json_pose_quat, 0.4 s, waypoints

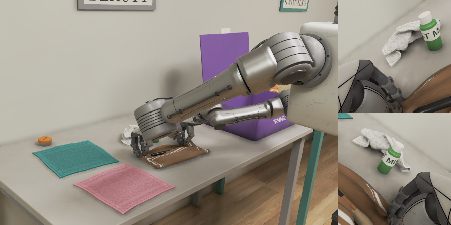R 677 -91 13, 2 5 -100, 100 0 2, 0, tips 19 49 128, 24 63 132, 7 68 133, -11 70 131. L 706 122 15, 1 -5 -100, -100 0 -1, 0, tips 19 -49 132, 28 -59 135, 6 -58 134, -11 -54 131. Base. Camera -357 1099 667, 66 -69 -31, -71 -71 7
{"right": {"position": [0.677, -0.091, 0.013], "rotation": [0.009, -0.707, -0.706, -0.024], "gripper": 0.000, "thumb": [0.019, 0.049, 0.128], "index": [0.024, 0.063, 0.132], "middle": [0.007, 0.068, 0.133], "ring": [-0.011, 0.070, 0.131]}, "left": {"position": [0.706, 0.122, 0.015], "rotation": [0.016, 0.705, -0.708, 0.021], "gripper": 0.000, "thumb": [0.019, -0.049, 0.132], "index": [0.028, -0.059, 0.135], "middle": [0.006, -0.058, 0.134], "ring": [-0.011, -0.054, 0.131]}, "base": [0.000, 0.000, 0.000]}

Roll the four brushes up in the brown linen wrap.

{"right": {"position": [0.674, -0.091, 0.013], "rotation": [0.010, -0.708, -0.706, -0.024], "thumb": [0.017, 0.047, 0.130], "index": [0.024, 0.060, 0.132], "middle": [0.007, 0.066, 0.133], "ring": [-0.011, 0.063, 0.131]}, "left": {"position": [0.706, 0.122, 0.012], "rotation": [0.018, 0.705, -0.708, 0.027], "thumb": [0.023, -0.080, 0.114], "index": [0.020, -0.037, 0.125], "middle": [0.006, -0.048, 0.129], "ring": [-0.011, -0.053, 0.131]}}
